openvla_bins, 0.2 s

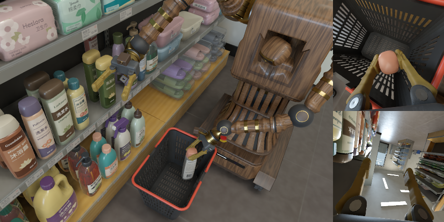R -169 -61 768, -36 78 -51, 93 30 -20, 83. L 115 200 1204, -67 61 43, -18 -69 70, 33. Camera 1182, 9 -72 -69

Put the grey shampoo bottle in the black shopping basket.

128 128 128 128 128 128 211 128 129 128 128 128 128 0
